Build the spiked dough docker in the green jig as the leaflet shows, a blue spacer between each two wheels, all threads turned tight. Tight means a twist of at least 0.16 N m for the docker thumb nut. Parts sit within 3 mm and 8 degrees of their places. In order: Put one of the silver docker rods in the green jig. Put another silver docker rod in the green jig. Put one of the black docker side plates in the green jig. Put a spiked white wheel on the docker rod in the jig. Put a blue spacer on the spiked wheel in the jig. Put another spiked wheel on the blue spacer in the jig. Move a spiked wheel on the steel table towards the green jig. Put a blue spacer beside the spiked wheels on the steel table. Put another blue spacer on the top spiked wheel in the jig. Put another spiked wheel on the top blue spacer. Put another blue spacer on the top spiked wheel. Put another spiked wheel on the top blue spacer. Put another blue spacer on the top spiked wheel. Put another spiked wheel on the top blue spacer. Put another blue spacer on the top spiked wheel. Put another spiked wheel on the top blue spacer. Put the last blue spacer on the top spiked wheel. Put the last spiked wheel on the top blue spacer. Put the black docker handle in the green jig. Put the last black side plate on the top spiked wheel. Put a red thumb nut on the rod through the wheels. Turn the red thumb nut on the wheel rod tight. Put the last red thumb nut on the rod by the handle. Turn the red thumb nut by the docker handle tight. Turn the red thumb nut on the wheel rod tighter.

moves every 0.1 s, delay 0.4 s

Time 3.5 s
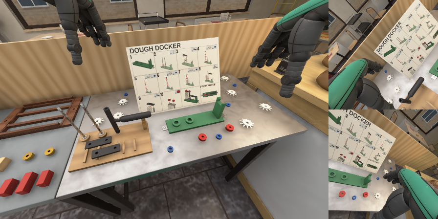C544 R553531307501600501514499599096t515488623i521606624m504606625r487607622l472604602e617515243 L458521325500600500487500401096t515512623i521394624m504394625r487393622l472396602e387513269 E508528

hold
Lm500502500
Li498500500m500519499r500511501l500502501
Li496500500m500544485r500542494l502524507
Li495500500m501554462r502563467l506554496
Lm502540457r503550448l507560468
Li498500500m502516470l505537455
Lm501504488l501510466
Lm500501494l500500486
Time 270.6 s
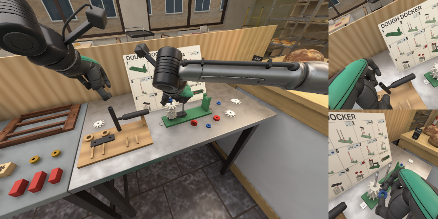C540 R502559344470591530571500570008t518531607i518561608m507545563r490542556l478541551e576520278 L455547331525597509535500406030t516484607i516422607m506457574r490460566l478461559e380526264 E510524

R502515508
hold
hold
hold
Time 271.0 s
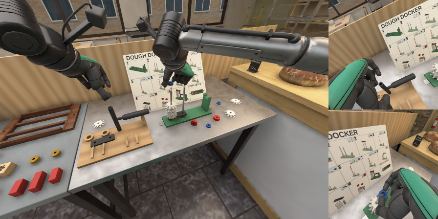C540 R504554354470591529571500571008t518531607i518561608m507545563r490542556l478541551e573520279 L455548331525597509535500406030t516484607i516422607m506457574r490460566l478461559e380526264 E510524

R500500500
hold
R500501500
R501502500
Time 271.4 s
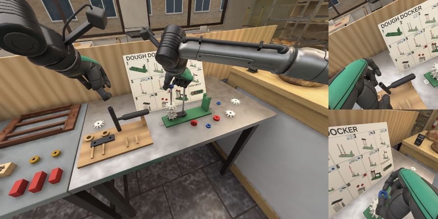C540 R504558356470591530571500570008t518531607i518561608m507545563r490542556l478541551e573521279 L455548331525597509535500406030t516484607i516422607m506457574r490460566l478461559e380526264 E510524

R501504499
R500505499
R500506500
R500505500
hold
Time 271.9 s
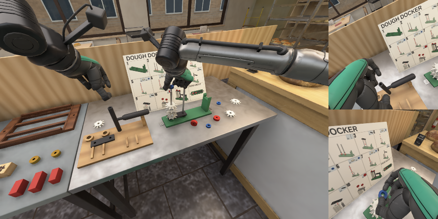C540 R505559356470591530571500570008t518531607i518561608m507545563r490542556l478541551e574522280 L455548331525597509535500406030t516484607i516422607m506457574r490460566l478461559e380526264 E510524

hold
hold
R500511500
R500523500
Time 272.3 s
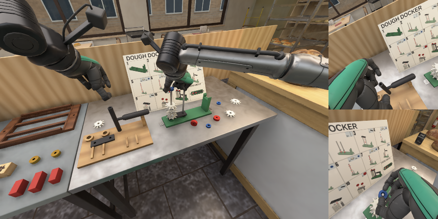C540 R504561356470591530571500570008t518531607i518561608m507545563r490542556l478541551e574523280 L455548331525597509535500406030t516484607i516422607m506457574r490460566l478461559e380526264 E510524

R500533500e501514502
R500534499t498503498i501493496m500501499r500501500e502512501
R500529499
R500519500
R500510500
